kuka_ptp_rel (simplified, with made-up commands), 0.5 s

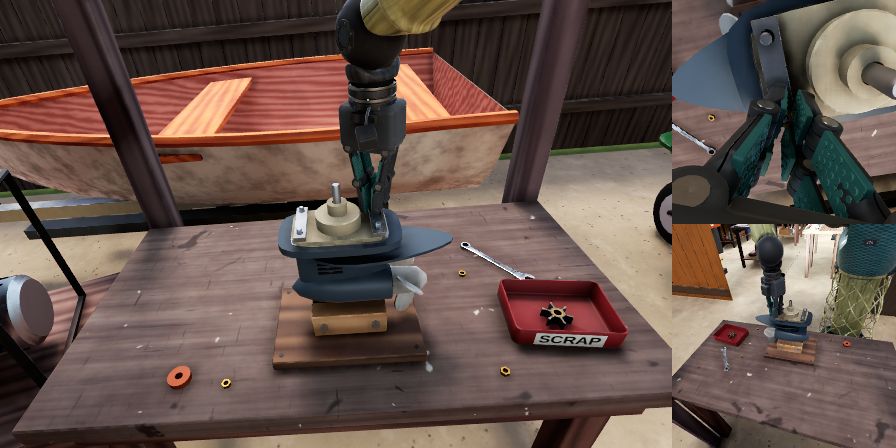R joints 122 41 39 104 -71 -59 -118, 740 -268 255, 0 0 -100, 27 96 0, 8. Torso joints 704. Base. Camera 236 -330 553, 80 20 -56, 20 -98 -7

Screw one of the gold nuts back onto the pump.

PTP_REL {A1 2.08, A2 -1.92, A3 -3.29, A4 0.14, A5 2.61, A6 2.53, A7 24.94}
GRIP(0.0)
SET_torso({t1 -1.6})
